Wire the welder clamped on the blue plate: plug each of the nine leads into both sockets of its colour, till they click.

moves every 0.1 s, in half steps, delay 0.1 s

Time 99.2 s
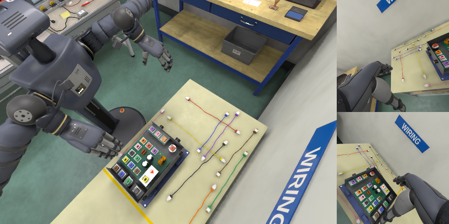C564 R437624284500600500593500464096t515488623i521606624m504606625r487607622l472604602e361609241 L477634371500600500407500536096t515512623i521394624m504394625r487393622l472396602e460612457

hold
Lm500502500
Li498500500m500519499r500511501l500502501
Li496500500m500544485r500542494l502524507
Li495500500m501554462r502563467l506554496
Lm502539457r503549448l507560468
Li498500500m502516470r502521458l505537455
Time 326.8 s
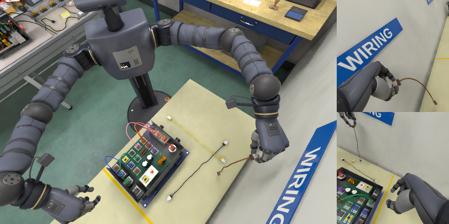C564 R428638242518596521575500434012t515528624i515565626m507544574r490541566l479539560e366623311 L559628269498594466486533593004t515467623i516441624m507455563r490458556l478458551e558615383

L437414491494512499500e476462480
L435414495494512499500e476462483
L436414497494512499500
L434414498494512499500
L436414497494512499500
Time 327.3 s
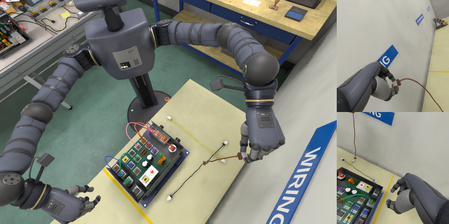C564 R428638242518596521575500434012t515528624i515565626m507544574r490541566l479539560e366623310 L541605267495592462498538592004t515467623i516441624m507455563r490458556l478458551e550605378

L433414496494512499500
L430420496494510499500
L428426495494510499500
L424436493494512499500e456460483
L419444494494510499500
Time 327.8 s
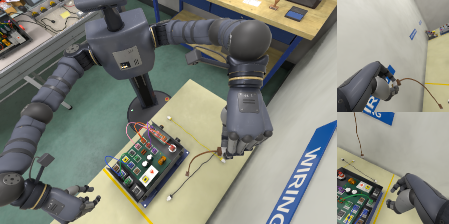C564 R428638242518596521575500434012t515528624i515565626m507544574r490541566l479539560e366623310 L522583265491590458508543590004t515467623i516441624m507455563r490458556l478458551e539594371

L415450495494510499500
L410458495494510499500
L407466493494508499500
L404474493494508499500
L402482494496508498500
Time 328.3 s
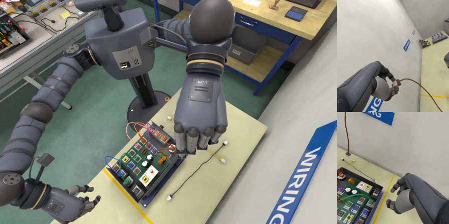C564 R428638242518596521575500434012t515528624i515565626m507544574r490541566l479539560e366623310 L498571263489588454517547587004t515467623i516441624m507455563r490458556l478458551e526588366

L404488493497508500500e452482485
L414492493497506500500
L423494496497506500500
L436496497
L445496495498504501500
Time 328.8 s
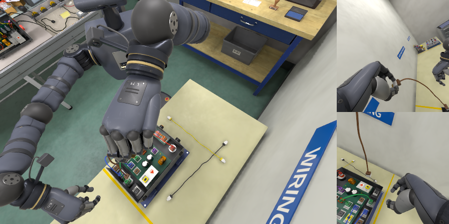C564 R428638242518596521575500434012t515528624i515565626m507544574r490541566l479539560e366623310 L474569262487587453523549584004t515467623i516441624m507455563r490458556l478458551e515584363

L456496497
L466498497497502500500
L477498499
L487498499
L496498501
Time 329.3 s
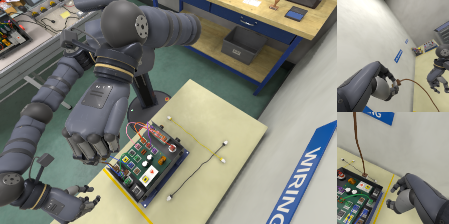C564 R428638242518596521575500434012t515528624i515565626m507544574r490541566l479539560e366623310 L464568261486587452524550583004t515467623i516441624m507455563r490458556l478458551e510584361

L498500501500502500500
hold
hold
hold
hold
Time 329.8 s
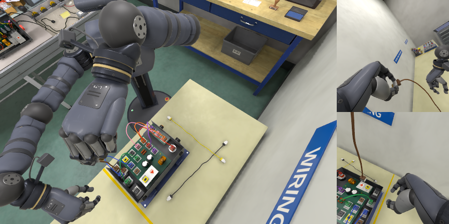C564 R428638242518596521575500434012t515528624i515565626m507544574r490541566l479539560e366623310 L464568261485587452525550583004t515467623i516441624m507455563r490458556l478458551e510584361

R500498503
hold
hold
hold
hold
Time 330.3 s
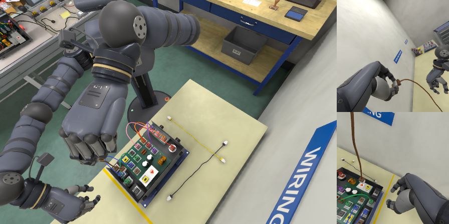C564 R428638242518596521575500434012t515528624i515565626m507544574r490541566l479539560e366623311 L463568261485587452525550583004t515467623i516441624m507455563r490458556l478458551e510584361

hold
hold
hold
hold
hold
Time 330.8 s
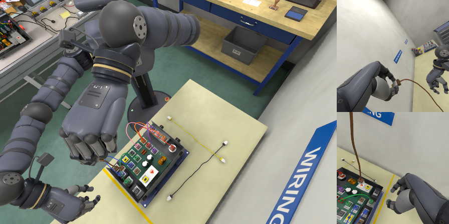C564 R428638242518596521575500434012t515528624i515565626m507544574r490541566l479539560e366623311 L464568261485587452525550583004t515467623i516441624m507455563r490458556l478458551e510584361

hold
hold
Lt502491498m500500499r500499500
hold
Le483508500
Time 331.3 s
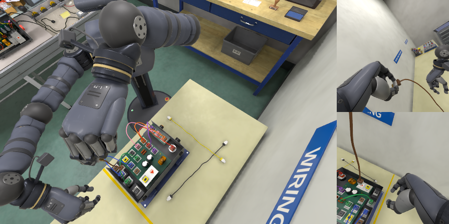C564 R428638242518596521575500434012t515528624i515565626m507544574r490541566l479539560e366623311 L464568261485587452525550583005t515467624i516441624m507455563r490458556l478458551e510584361

R504500505
R509498513499498498500
R522496526498498497500
R534500540498498497500
R539500548498496497500
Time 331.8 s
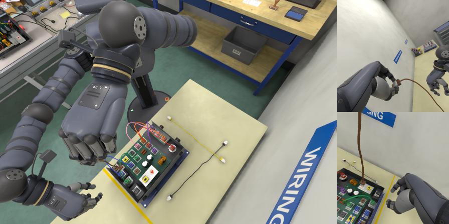C564 R432638246519596520575498434012t515528624i515565626m507544574r490541566l479539560e363627311 L463568261485587452525550583004t516467624i516441624m507455562r490458556l478458551e507585361

R541498550496496495500
R541500550496496495500
R542498548498496497500
R535498541
R529496533500498497500e492496503
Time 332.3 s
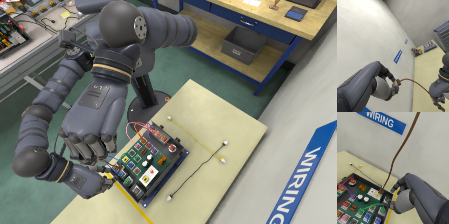C564 R443637259522596518578494437012t515528624i515565626m507544574r490541566l479539560e360630311 L463568261485587452525550583004t516467624i516441624m507455562r490458556l478458551e507585361

R518498522e492496503
R508498511e498500501
hold
R501498502
hold
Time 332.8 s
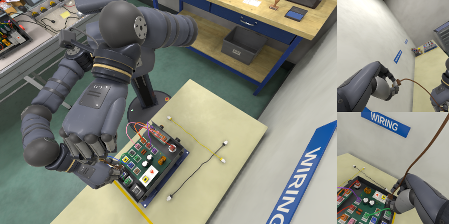C564 R446637263523596518578493438012t515528624i515565626m507544574r490541566l479539560e360629312 L463568261485587452525550583004t516467624i516441624m507455562r490458556l478458551e507585361

hold
hold
hold
R499500498499500498500t500505500i500495500
R500502500
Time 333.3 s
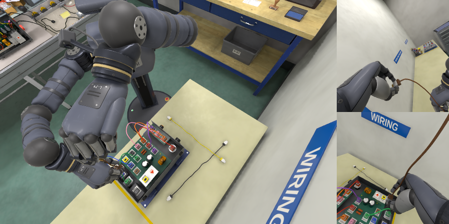C564 R446637263523596518578493438010t515529624i515564626m507544574r490541566l479539560e359630312 L463568261485587452525550583004t516467624i516441624m507455562r490458556l478458551e507585361

R498502501498498497500i501494500
R498502501t500504500i501494500
Rt500504500i501494500
Rt500504500i501494500
Rt500504500i501494499
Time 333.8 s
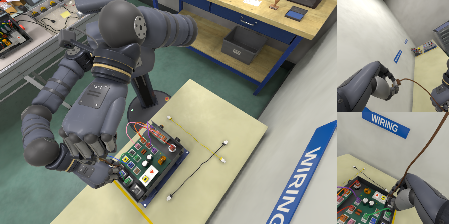C564 R446637263524595517578491439000t515536624i517555626m507544574r490541566l479539560e359630312 L463568261485587452525550583004t516467624i516441624m507455562r490458556l478458551e507585361

Rt500504500i501494499
Rt499505500i500495499
Rt499505500i500494499
R500502500t500507499 L501500502
R500504500t500506499i501496499 L504504502
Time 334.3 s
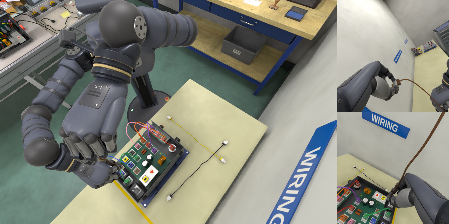C564 R446637263524595517578491439000t515538625i516553626m507544574r490541566l479539560e358631312 L463568261485587452525550583004t516467624i516441624m507455562r490458556l478458551e508585361

R500510500t500508497i501492497m500500499r500500499l500500499 L510518503498498501500
R501520502501502502500t500513496i502487496m500500497r500500497l500500497 L518534504496498501500
R503530500502502503500t501514495i503485495l501500497 L529554509494498502500
R504538499504502505500m500500497r500500497l501501497 L537570513494498502500
R504544499504502505500m500500497r500500497l501501498 L541578515494498502500
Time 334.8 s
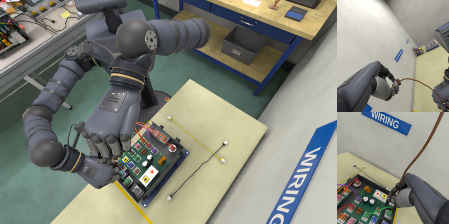C564 R446644263522596518578494437000t517539625i518552626m507544571r490540563l479539556e358633312 L469579263486584448523554581004t516467624i516441624m507455562r490458556l478458551e524591364

R503544500504502505500i501486495m500500497l501501498 L539580514494498502500e578538525
R500544500504502505500m500500497r500500497l500500498 L538580515494498502500t500491497
R501544502504502505500m500500497l500500498 L536578516494496502500
R501546502505502506500m500500497r500501497l500500498 L538580515492496503500
R503546500504502505500m500500497r500501497l500501498 L539580514492498503500
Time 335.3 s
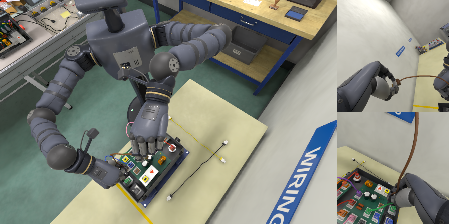C564 R447656264518596521577500436000t517539625i518551626m507544566r490541559l479540553e358638312 L480601266486580442519560578004t515467624i516441624m507455562r490458556l478458551e542603370

R502544499504502505500m500500497 L541580512494498502500e547546528
R502544499504502505500m500501498r500501498l500501499 L539578514494498502500
R503544500504502505500l500501499 L538578515493496500500
R503546500504502505500m500501499r500501499 L539578514493496500500
R503546500504502505500r499501499e503510500 L535570511494498502500
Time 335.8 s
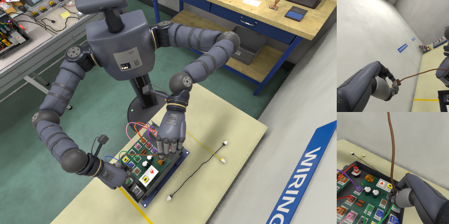C564 R447669264514596524575506435000t517539625i518551626m507545563r490542556l478542551e359643312 L491622270486576436516565574004t515467624i516441624m507455562r490458556l478458551e554618378

R503542500502502503500 L529558509494498502500
R500538500 L517536507
R498532501501500502500 L508520504
R497522500 L503508500
R500514500
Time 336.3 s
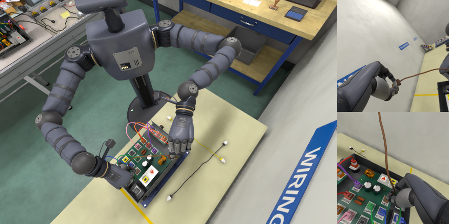C564 R447678264512596526575508434000t517539625i518551626m507545562r489543556l478542551e359646312 L495632271486574434515568572004t515467624i516441624m507455562r490458556l478458551e558626381

hold
hold
hold
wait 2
R500500500501502502500
R500502500505506504500
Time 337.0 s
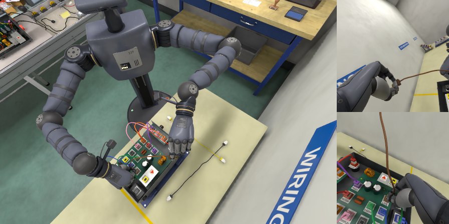C564 R447679264512596526574509434000t517539625i518551626m507545562r489543556l478542551e360646312 L495632271486574434515567572004t515467624i516441624m507455562r490458556l478458551e558626381

R500504497512510506500
R502506496516512508500
R502510496513510508500
R500512497509508506500
R499512498505506504500
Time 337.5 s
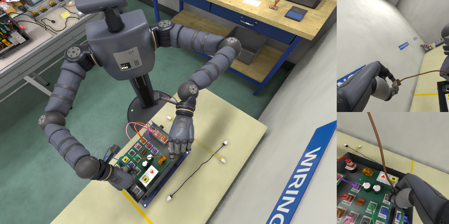C564 R448681263509593536567521429000t517539625i518551626m507545562r489543556l478542551e364645311 L496632271486574434515567572004t515467624i516441624m507455562r490458556l478458551e558625381

R498512501
R498514501
R496518501
R496520501
R494520499
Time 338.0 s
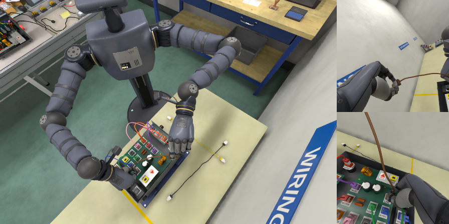C564 R448682263509593536566521428000t517539625i518551626m507545562r489543556l478542551e364646311 L496631272486574434515568572004t515467624i516441624m507455562r490458556l478458551e558625381

hold
hold
hold
R496522501
R496526501
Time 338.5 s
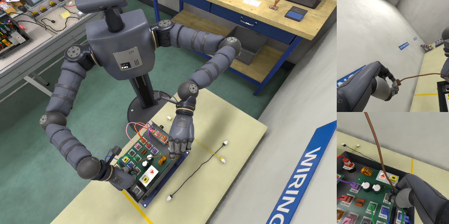C564 R448682263510593536566521428000t517539625i518551626m507545562r489543556l478542551e364646311 L496631272486574434515568572004t515467624i516441624m507455562r490458556l478458551e558626381

R494532499
R492538499
R490540500
R492538499
R494530502
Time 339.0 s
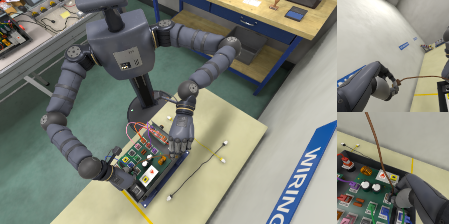C564 R448684263510593535567520428000t517539625i518550625m507545562r489543556l478542551e364647311 L495631272486574434515568572004t515467624i516441624m507455562r490458556l478458551e558626381

R494526502 L499502496
R496516501
R497504500
R498498501
R498494501
hold
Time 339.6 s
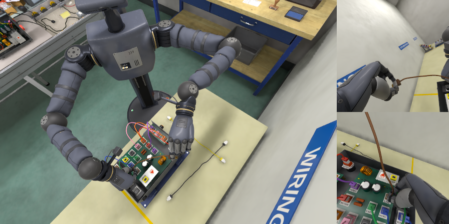C564 R448684263509593536566522428000t517539625i518551626m507545562r489543556l478542551e364646311 L496632271486574434515567572004t515467624i516441624m507455562r490458556l478458551e558626381

hold
L494500499501500504500
Rt499507497i500495498m500499503r500499502l500499501 L490502497503502508500
R497494500t499493499i499510500m500498507r501498506l501498505 L481506494509504513500
R497490500t498483499i497521500m500500508r501497506l501498506 L474510492513506518500
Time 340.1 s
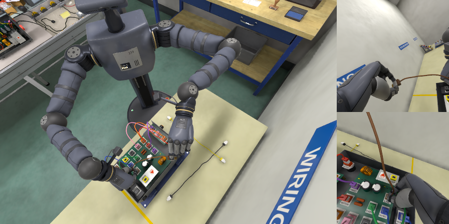C564 R448683263508593536566522428000t516539625i518552626m507544564r490542557l478541551e364646311 L494632271483575436513567574004t515467624i516441624m507455562r490458556l478458551e557626380

R494480495t499481500i497521499m500501507r500499507e499484498 L467512489516506523500t502491498e484488482
R493472493t500487500i498513499m500500502r500500505 L463514487520508528500e482488478
R489456491499496498500t500495500m500500502l500500502 L462512485521508529500
R489442491495492496500t500499500 L462514485520508528500
R490432490490486493500i500500501m500500502l500500502 L462516485520508528500
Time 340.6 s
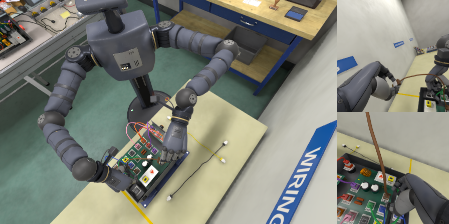C564 R446675261509593536568521429024t515520624i515573625m507544572r490540566l478540558e364641311 L484636268460578451504555584004t516467624i516441624m507455562r490458556l478458551e553624374

R493426490485482489500 L461516486518508529500
R496424491481478487500i500499500e494474499 L461516486518508529500
R499426491478474486500e494472499 L462516485520508528500
R499434488478472486500 L463518487520508528500
R497446485479472485500 L461520486520508528500
